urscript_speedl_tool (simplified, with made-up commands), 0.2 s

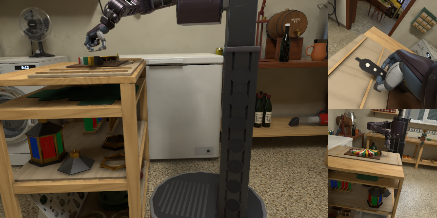R -292 25 1031, -1 98 -19, -100 0 8, 15, tips 14 16 91, 15 50 92, 5 37 58, -9 34 51, -18 34 47. Base. Camera 944, -1 27 96, 100 2 0

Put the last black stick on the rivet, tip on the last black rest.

speedl(in_tool([-0.293, 0.031, -0.056, -0.09, 0.05, 0.44]), a=5)
rq_move(216)
set_thumb([0.000, 0.000, 0.000])
set_index([0.000, 0.000, 0.000])
set_middle([0.000, 0.000, 0.000])
set_ring([0.000, 0.000, 0.000])
set_little([0.000, 0.000, 0.000])
set_base([0.000, 0.000, 0.00])
